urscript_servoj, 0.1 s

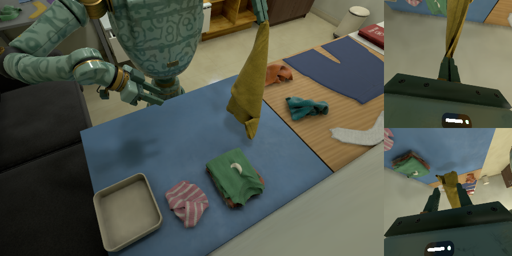R joints 58 64 -50 121 124 -74 -12, 416 -164 299, 12 71 -69, -99 16 -1, 40. L joints 111 53 -71 138 104 -111 111, 439 169 481, 79 -12 -60, 16 99 0, 2. Torso joints 383. Base. Camera 840 -266 746, -49 27 -83, 46 89 2
servoj([1.0132, 1.1088, -0.8673, 2.1131, 2.1614, -1.3001, -0.2116]) # right
rq_move(161) # right
servoj([1.9289, 0.9171, -1.2447, 2.4135, 1.8120, -1.9413, 1.9382]) # left
rq_move(250) # left
set_torso([0.383])
set_base([0.000, 0.000, 0.0000])

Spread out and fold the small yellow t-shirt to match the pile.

servoj([0.9428, 1.1296, -0.8551, 2.1133, 2.1464, -1.2468, -0.2953]) # right
servoj([1.8863, 0.9122, -1.2742, 2.4345, 1.7759, -1.9291, 1.9628]) # left
rq_move(246) # left
set_base([0.000, 0.000, 0.0001])
